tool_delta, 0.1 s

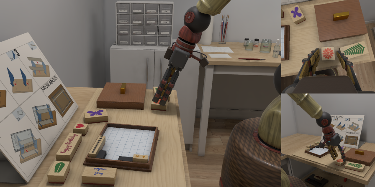R 77 359 925, -35 93 7, 19 0 98, 64. Camera 1216, 0 36 93, 100 -1 0

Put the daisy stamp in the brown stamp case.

R496500510501499500484
